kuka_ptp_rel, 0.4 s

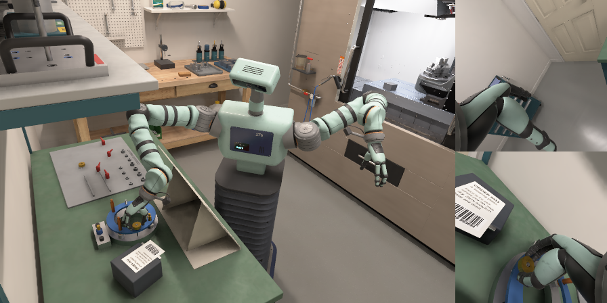R joints 106 68 -111 101 90 -84 135, 563 -321 80, -1 0 -100, 67 -74 0, 29, tips 13 19 104, 20 60 105, 4 60 105. L joints 77 141 -51 129 126 -79 67, 329 450 304, 0 0 -100, -91 -42 0, 81, tips 13 10 103, 18 -89 104, 3 -90 105. Torso joints 229. Base. Camera 1303 158 882, -85 -18 -50, -24 97 5

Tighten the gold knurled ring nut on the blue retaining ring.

R: PTP_REL {A1 -5.23, A2 10.98, A3 3.64, A4 2.33, A5 -10.31, A6 33.41, A7 -54.63}
R: GRIP(36.5)
R: SET_thumb({thumb_x -0.1, thumb_y -1.8, thumb_z 0.0})
R: SET_index({index_x 0.0, index_y 1.7, index_z 0.0})
R: SET_middle({middle_x 1.0, middle_y 1.5, middle_z 0.0})
L: PTP_REL {A1 -0.08, A2 -0.16, A3 -0.06, A4 -0.11, A5 -0.12, A6 0.04, A7 0.00}
